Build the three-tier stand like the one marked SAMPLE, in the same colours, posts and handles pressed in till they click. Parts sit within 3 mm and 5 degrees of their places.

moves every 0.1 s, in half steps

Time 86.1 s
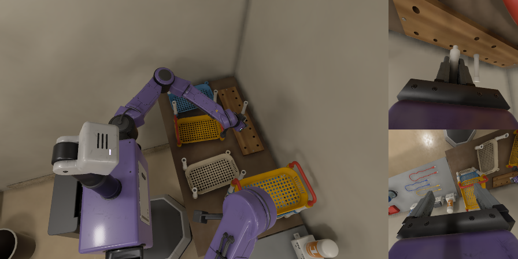C561 R518663267500600500485500599094e475642203 L556776404553579531449500586021e457702422

L433498385
L433496385
L435496387
L440496398e521508488
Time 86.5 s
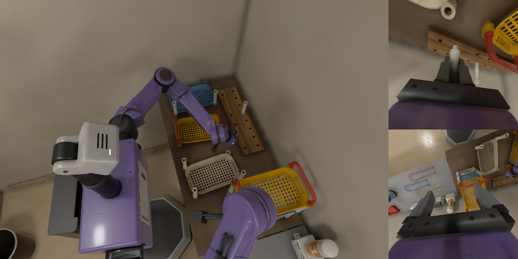C561 R518663267500600500485500599094e475642203 L544775384553579531449501586021e457702422

L450498415
L465498442
L480500470
hold
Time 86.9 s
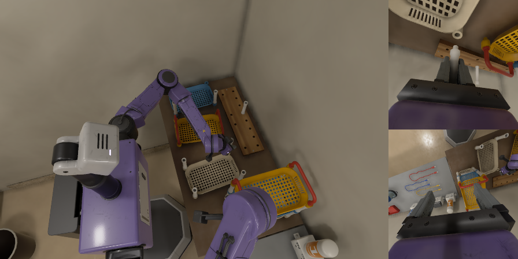C561 R518664267500600500485500599094e475642203 L538774375553579531449500586021e460703420

hold
hold
hold
L500520498502500500500
L500538498
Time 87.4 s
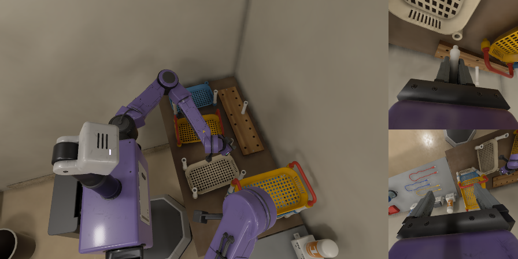C561 R518663267500600500485500599094e475642203 L538776375553579532449500586021e461703420

L500548498
L502542502
L500538500
L500536500
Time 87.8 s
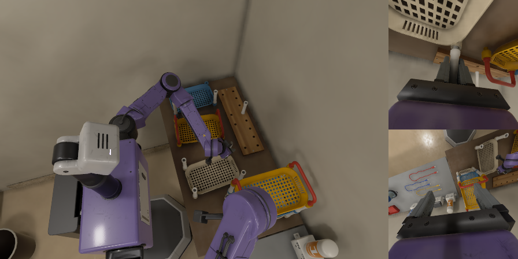C561 R518664267500600500485500599094e475642203 L538784375553579532449500586021e463706418

L500534502
L502532502
L502528502
hold
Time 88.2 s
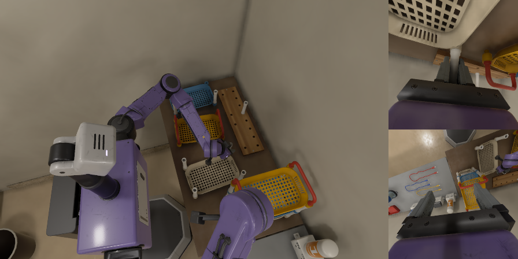C561 R516663267501600500485500599094e475642203 L538786375554578532449500586021e463707418

hold
L500526502
L500518502
L498508500e498506500
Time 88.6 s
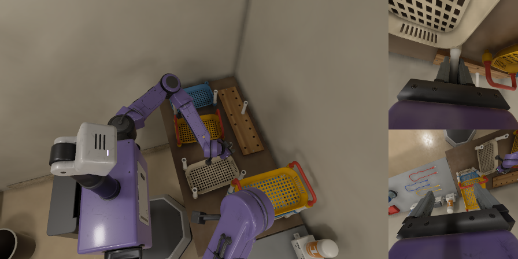C561 R517663267500600500485500599094e475643203 L539786375554578532449500586021e463707418

L498498500e496500502
L498490498e496498502
L498488498e496498502
Le500496500
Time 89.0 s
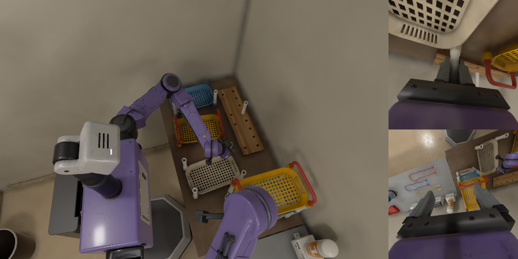C561 R518664268500600500485500599094e475643203 L539785375553579532449500586021e463707418

hold
hold
hold
L500506502
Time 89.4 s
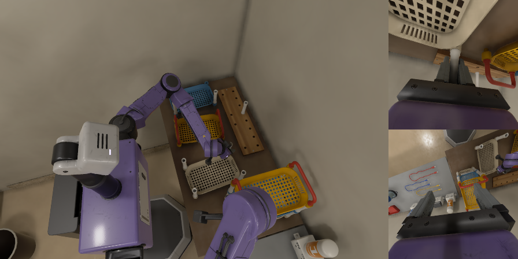C561 R518663267500600500485500599094e475642203 L538784375553579532449500586021e463707418

L500512500500500500519
L498512500
hold
hold
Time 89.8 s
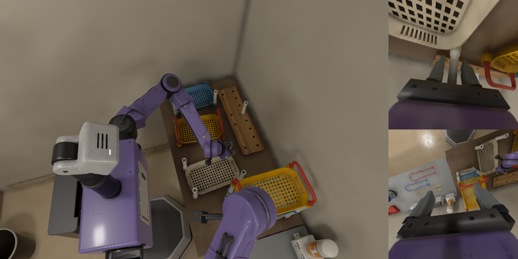C561 R518663267500600500485500599094e475642203 L538786375553579532449500586040e463707418

L500494500
L500470500
L502438500
L502402504e481466514
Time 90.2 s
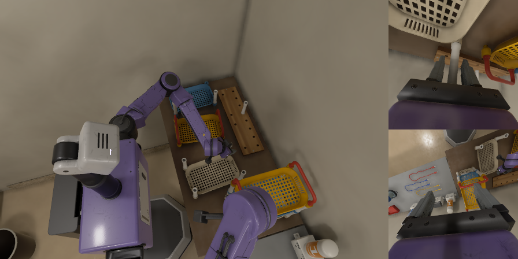C561 R518664268500600500485500599094e475642203 L538779375553579532449500586040e462705419

L506386513500496502500e478462517
L515396543498488502500
L527424575496480504500
L538460608494474505500
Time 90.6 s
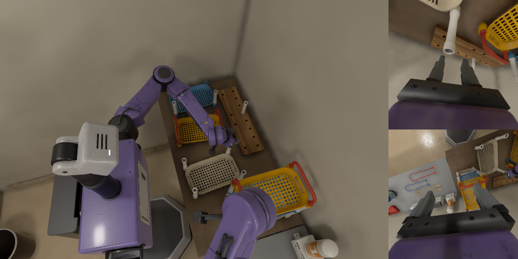C561 R517663267500600500485500599094e475642203 L541763383549580535442500582040e458699422

L544488622495470507500
L545506628495470507500
L547512628495468507500e504504500
L545512628494468505500e507510493
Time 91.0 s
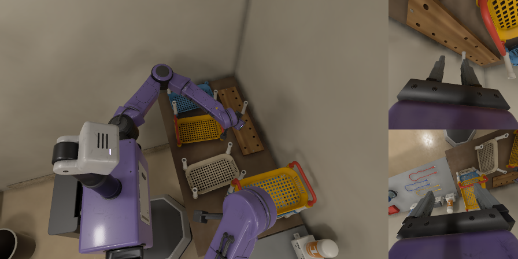C561 R518664268500600500485500599094e475643203 L550763406539583540428500569040e456698423

L545512628494468505500
L544510626494470505500
L544510620494470505500
L536510603494474505500
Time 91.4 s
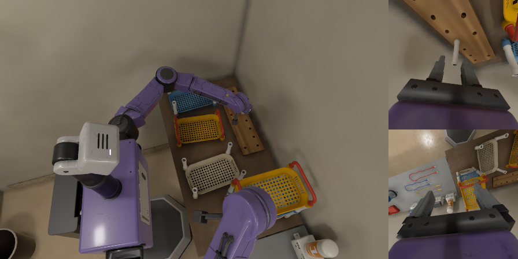C561 R518663268500600500485500599094e475643203 L557765428528586543416500554040e461699420

L529508579496480502500
L517504546498488502500
L508500521
hold
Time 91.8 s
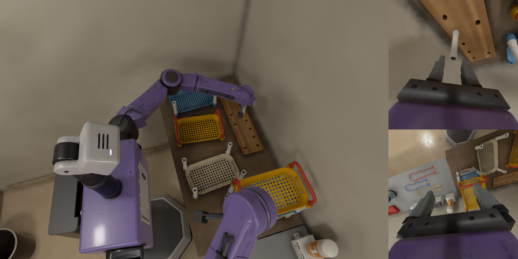C561 R518664267500600500485500599094e475643203 L560766436523587543412499548040e466699417

hold
hold
L503522506e500518498
L507546511500500498500e505528493
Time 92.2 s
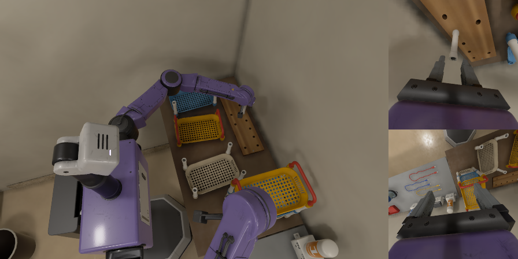C561 R518663267500600500485500599094e475643204 L560766436524587544412499548040e466700417

L510574517
L514584521
L512586519
L510576513502502498500
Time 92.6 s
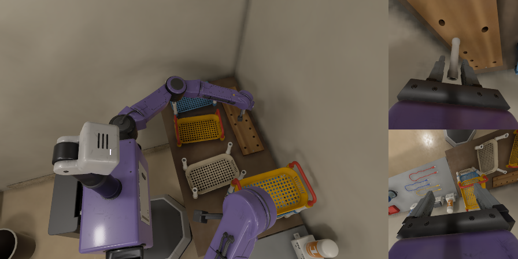C561 R518664268500600500485500599094e475643203 L563782440524587543412500548040e470706413

L505562506
L500546502
L500528500
L500512500500500500460
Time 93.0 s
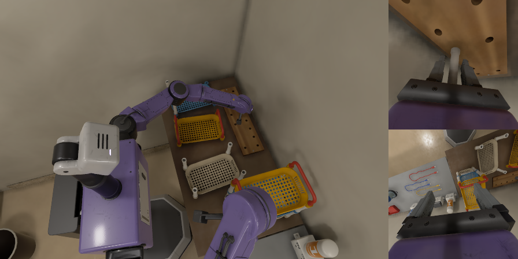C561 R518663267500600500485500599094e475643203 L563790441525586544413500549040e472710410

hold
hold
hold
L498494500
L498468500
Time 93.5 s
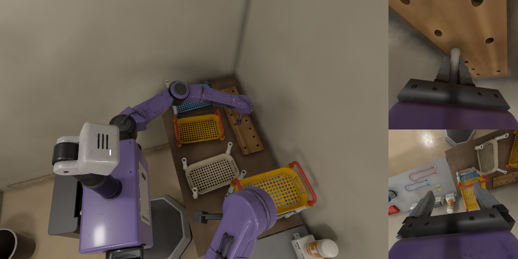C561 R518664267500600500485500599094e475643203 L563790440525586544413500549021e472710410

L495440507500498500500e482476520
L475424525500486500500e469468530
L447428550500472500500e460472537
L422450575500458500500
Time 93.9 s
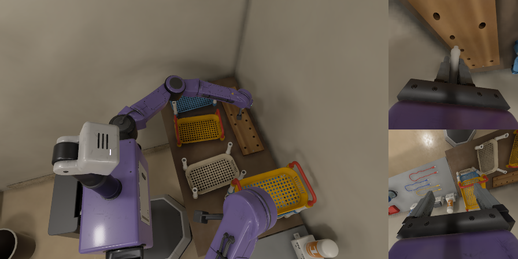C561 R518664267500600500485500599094e475642203 L559778444522586546409500542021e467705415

L408476591498450500500
L400492598498446500500
L398498598500446500500
L398496596500446500500
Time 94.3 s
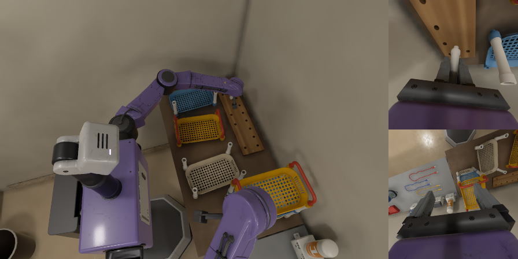C561 R518663268500600500485500599094e475643203 L542775461507587549401501512021e459703421

L396496596500446502500e466502516
L396496596500444502500
L398496596500444502500
L400496594500446500500
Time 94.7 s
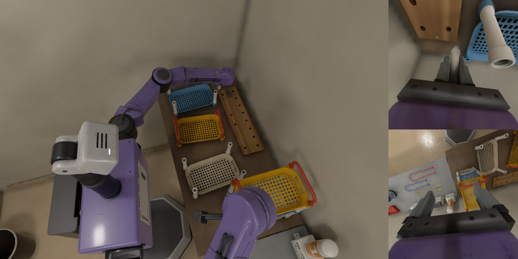C561 R518663267500600500485500599094e476642203 L524775478490587549402500479021e455703423

L403496589500450500500
L418496576500456500500
L436496558500466500500
L461496533502480500500
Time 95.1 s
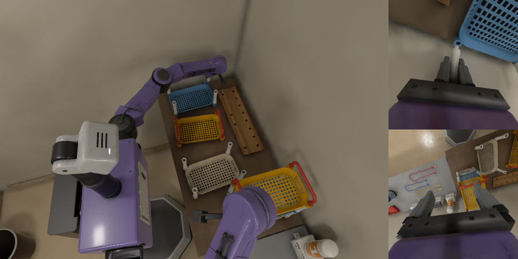C561 R518663268500600500485500599094e476642203 L509774492477587543412500452021e455704423

hold
hold
L500500500
hold
L500504500
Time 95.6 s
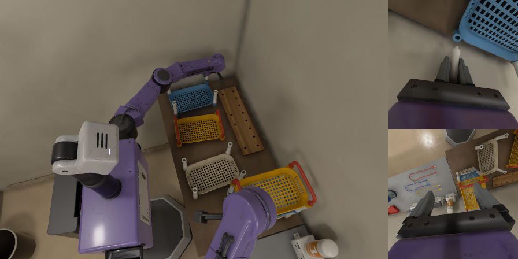C561 R518663267500600500485500599094e476642203 L507774494475587543414501449021e454704423

L500518498500498502500
L502534498
L502542496
L502540498
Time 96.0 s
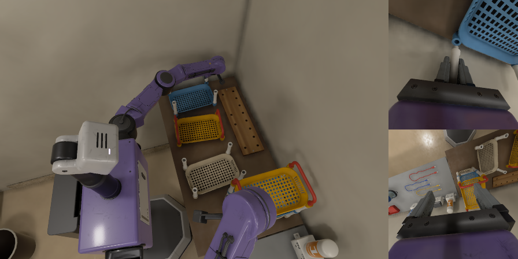C561 R518663267500600500485500599094e476642203 L507779493474586543414500448021e457707421

L500536500
L500534500
L498532502
L498530502
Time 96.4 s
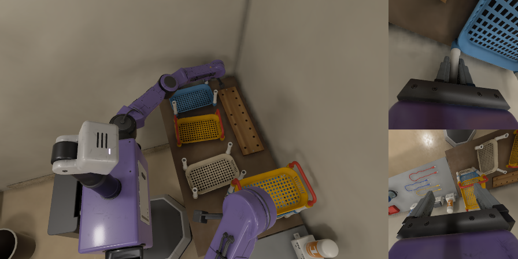C561 R518663267500600500485500599094e476642203 L507785494474586543414500448021e460710419

L496524502
L498524502
hold
L500522502
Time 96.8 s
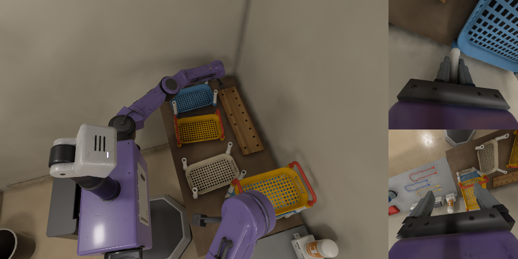C561 R517663266500600501485500599094e476642203 L507785493475586544414501448021e462711418

L500506502e487500510
L502490500
L502488500
L500486500
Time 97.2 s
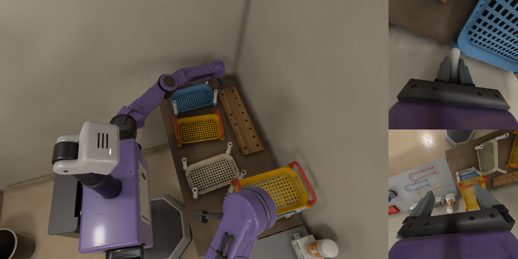C561 R518664268500600500485500599094e475643203 L507785494474586543414501448021e459710420

L498490496498502500500
L497492494
hold
hold
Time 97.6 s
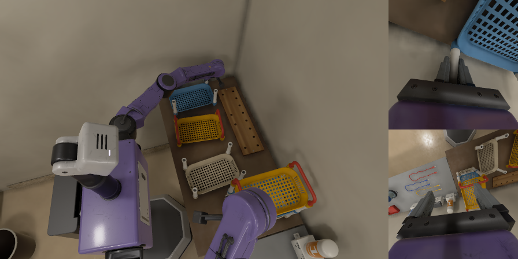C561 R517663267500600500485500599094e475642203 L507783493475587543414501449021e458709421

hold
hold
hold
L500466496
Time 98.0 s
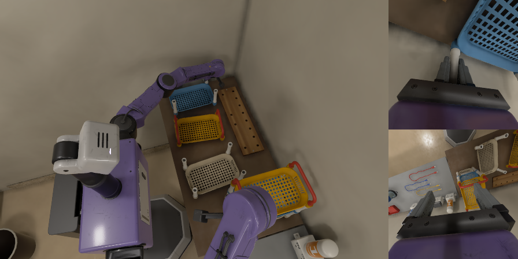C561 R518663268500600500485500599094e475642203 L507784494475587543414500449021e458709421

L501436494
L502402486
L505384471498498502500
L509378453e458454519
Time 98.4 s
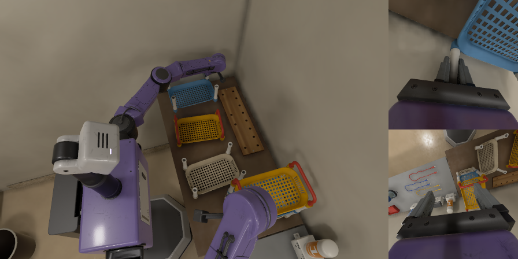C561 R518663268500600500485500599094e475642203 L508769491475587543414500449021e452702424

L513380436e461464514
L517392420
L522404407
L524424395500498502500
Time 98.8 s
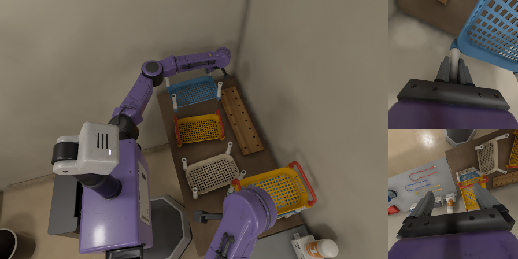C561 R518663267500600500485500599094e475642203 L511750479475587543414500449021e446696427

L527444382
L528466374498496502500
L528482370
L527494382e523468487
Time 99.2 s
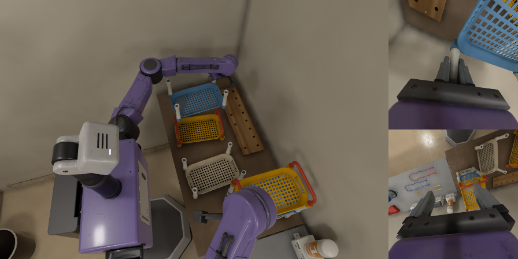C561 R518663267500600500485500599094e475642203 L515742458474586543415500447021e446692426

L523498401e526440481
L519500415e529418473
L518498413e538400459
L521498397498498500500e549386438
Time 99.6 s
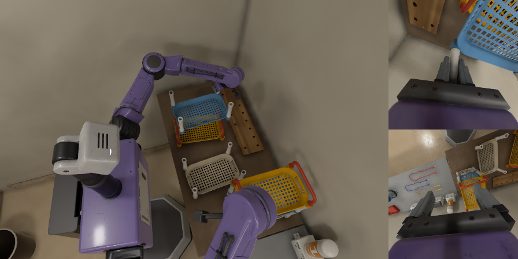C561 R518663268500600500485500599094e475642203 L519742441474586543415500447021e451680422

L520496395e554392427
L518496407e548414428
L511498434498498500500e534446448
L506500465
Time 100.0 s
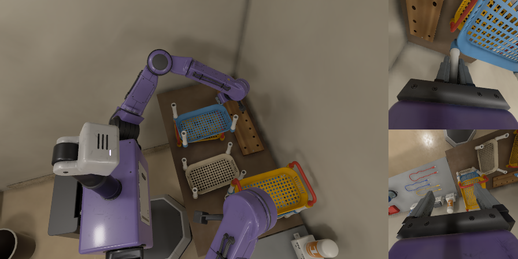C561 R518664267500600500485500599094e475642203 L523742424473586543416500446021e460663410

hold
hold
hold
hold
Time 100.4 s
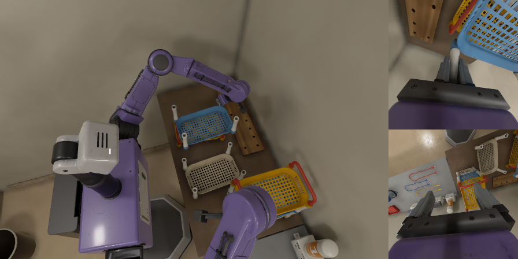C561 R518663268500600500485500599094e475642203 L523742423473587542416500446021e460662409

hold
hold
L500498496498500502500
hold
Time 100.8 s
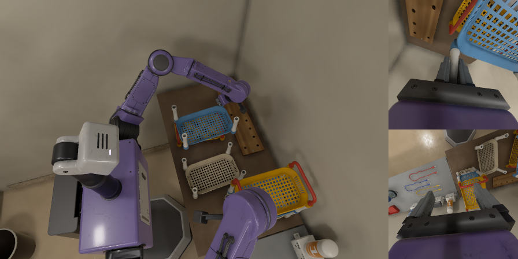C561 R518664267500600500485500599094e475642203 L523742423473587542416500446021e460662409

hold
hold
L505498471e513482474
L511498440e528466448
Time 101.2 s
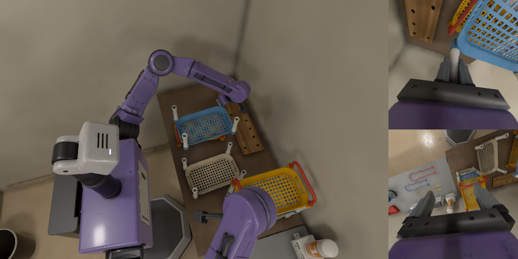C561 R518664268500600500485500599094e475642203 L523742422473587542416500446021e461662408

L519498405e543452419
L523498385e549452402
L526498372498498500500e550456390
L526498370e547466386
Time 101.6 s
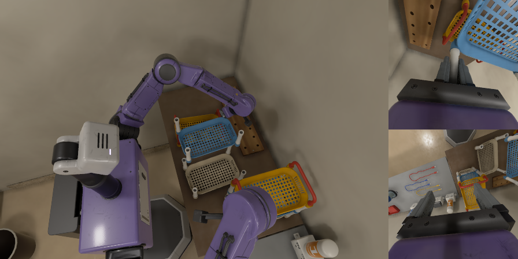C561 R518664267500600500485500599094e475642203 L527742403473587542416500446021e469653392

L524500373e541476385
L522500379e534486389
L520500395e526494407
L515500418e518500429
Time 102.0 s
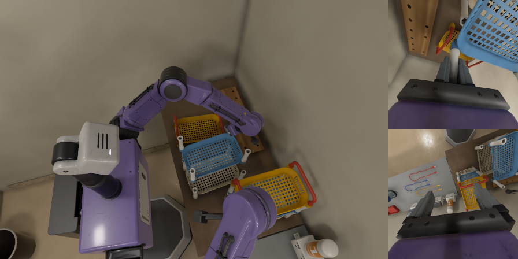C561 R518664267500600500485500599094e475642203 L531742382473587541416500445021e476650372

L508500451
L503500477
hold
hold
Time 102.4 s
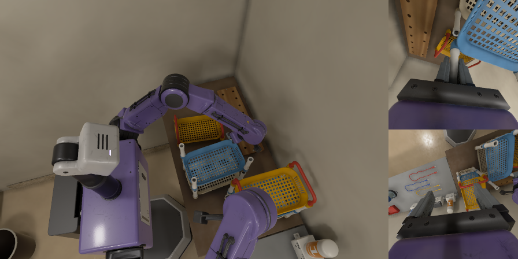C561 R518664267500600500485500599094e475643203 L532742375473587541416500445021e477650367

hold
hold
hold
hold
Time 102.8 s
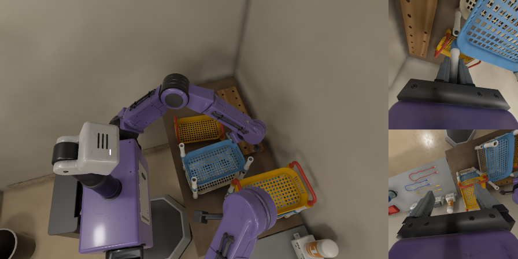C561 R518664267500600500485500599094e475642203 L532742375473587541416500445021e477650367

L498498502
hold
L498500502
hold
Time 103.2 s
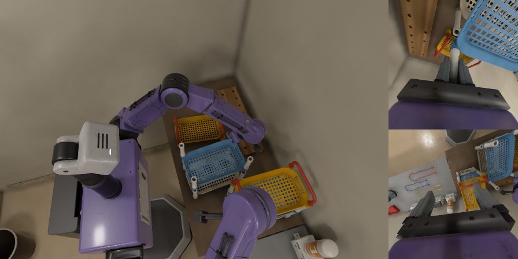C561 R518664268500600500485500599094e475643203 L532742376473587541416500445021e477650367

hold
hold
L500516498e507504487
L502530498e511510475
L502538498500500500500e515512472
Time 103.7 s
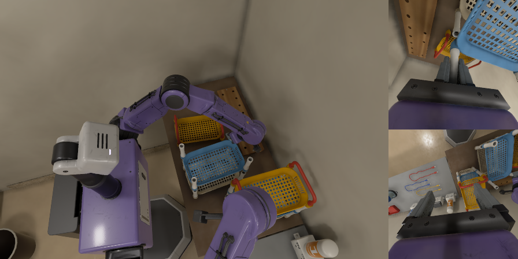C561 R518663268500600500485500599094e475642203 L532744375473587541416500445021e478651365

L502532500e511512477
L502528498e510510481
L500524500e508510483
L500522500e508508485
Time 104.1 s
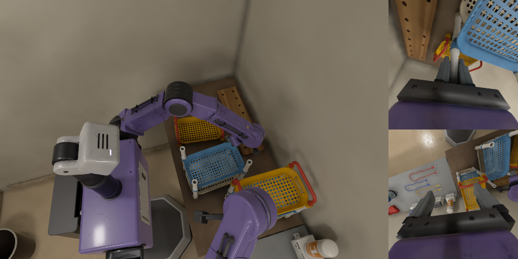C561 R518664267500600500485500599094e475642203 L533750375473587542416500445021e480653361

L498520500e506508485
L500514498
hold
L500500500
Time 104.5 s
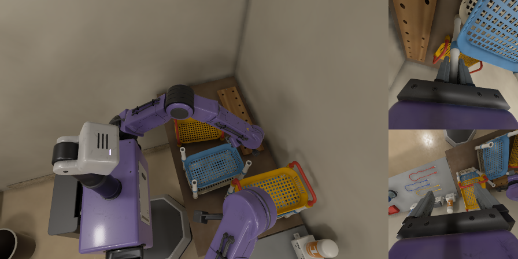C561 R518664267500600500485500599094e475643203 L533753375473587541416500445021e481654359

hold
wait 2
L500500500502500500519
hold
hold
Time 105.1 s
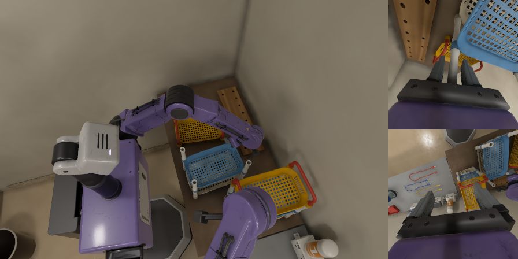C561 R518664267500600500485500599094e475643203 L533753375473587542416500445040e481654358

hold
L500496500
L500474500e488486485
L500446500e478472480
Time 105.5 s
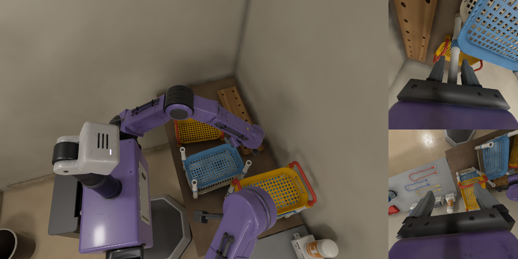C561 R518664268500600500485500599094e475643203 L533751375473587542416500445040e481654358

L498414500498500498500
L496404504494502499500
L494438521481510492500e455454525
L492490537464520488500e456462559
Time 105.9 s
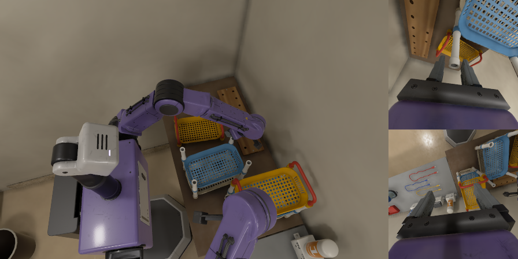C561 R518664267500600500485500599094e475642203 L532737377477590537414499448040e474646358

L490548549454526483500e465480597
L490582553450530482500e474502628
L488602554449530480500
L488604552449530480500
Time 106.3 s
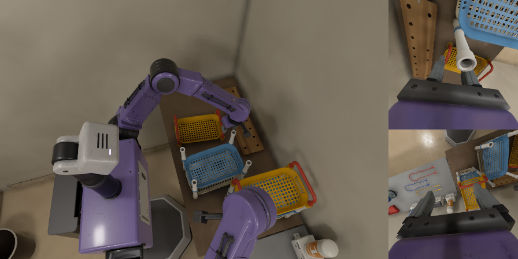C561 R518663268500600500485500599094e475642203 L531749385490599514407496463040e469645377

L487602548449530480500
L487594546452528481500
L488580540460524482500
L491560531468518487500e468574594
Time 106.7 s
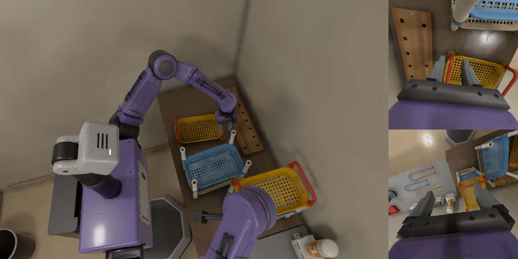C561 R518663267500600500485500599094e475643203 L529766393501599485402498480040e464657402

L494536519481510492500
hold
hold
hold
